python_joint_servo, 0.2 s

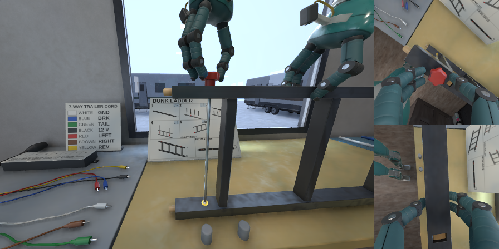R joints 94 81 -65 101 111 -84 38, 476 -252 300, 10 26 -96, 99 8 12, 36, tips 0 -26 145, 12 27 146, -12 27 146. L joints 113 28 -65 75 101 -103 -157, 461 -44 336, 1 0 -100, 63 -77 0, 45, tips 0 33 145, 12 -29 147, -12 -29 146. Torso joints 473. Base. Head 0 14. Camera 201 0 295, 97 0 -24, 0 -100 0
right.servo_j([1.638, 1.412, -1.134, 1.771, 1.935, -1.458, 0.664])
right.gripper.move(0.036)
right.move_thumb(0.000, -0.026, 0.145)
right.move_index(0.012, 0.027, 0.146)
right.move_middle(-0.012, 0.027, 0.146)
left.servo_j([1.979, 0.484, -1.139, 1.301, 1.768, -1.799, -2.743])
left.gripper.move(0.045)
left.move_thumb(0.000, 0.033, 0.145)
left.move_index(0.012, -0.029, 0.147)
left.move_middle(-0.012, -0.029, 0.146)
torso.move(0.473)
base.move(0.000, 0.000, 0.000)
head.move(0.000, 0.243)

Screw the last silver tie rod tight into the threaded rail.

right.servo_j([1.639, 1.416, -1.132, 1.774, 1.936, -1.458, 0.664])
right.gripper.move(0.021)
right.move_thumb(0.000, 0.007, 0.131)
right.move_index(0.012, -0.001, 0.135)
right.move_middle(-0.012, -0.001, 0.136)
left.servo_j([1.979, 0.484, -1.140, 1.301, 1.768, -1.798, -2.729])
left.gripper.move(0.046)
left.move_thumb(0.000, 0.032, 0.145)
left.move_index(0.012, -0.031, 0.147)
left.move_middle(-0.012, -0.031, 0.147)
head.move(-0.002, 0.246)
